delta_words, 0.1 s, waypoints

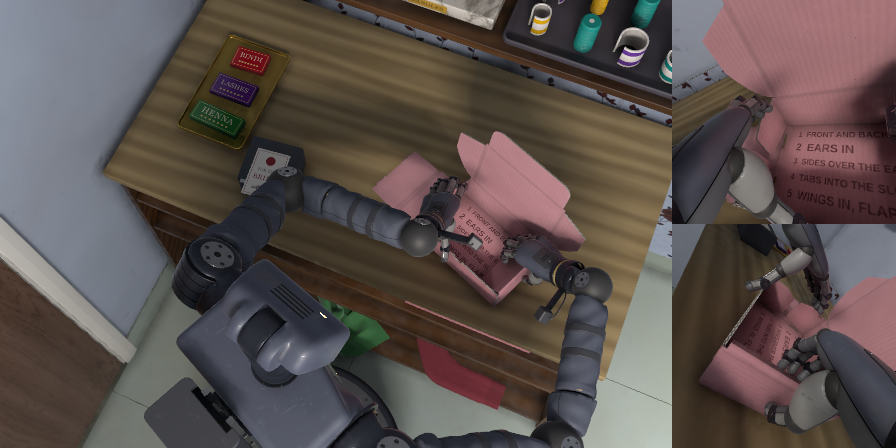R 310 1701 602, -14 98 16, -64 -21 73, 43, tips 15 19 124, 21 76 125, 4 78 125, -12 75 122, -27 77 109. L 182 1686 700, 23 97 3, -27 9 -96, 96, tips 15 36 106, 21 -129 107, 4 -130 108, -12 -131 104, -31 -124 85. Base. Camera 1749, -4 92 38, 100 4 0

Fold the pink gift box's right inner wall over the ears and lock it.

R right 3 down 6 near 1 tipnear 2 tipright 2 close 7t500504500i500495500m500498500r500498499l499497500 L right 1 down 9 tipnear 1 tipleft 1t501499501i500500500m499507504l500500499 B500500500
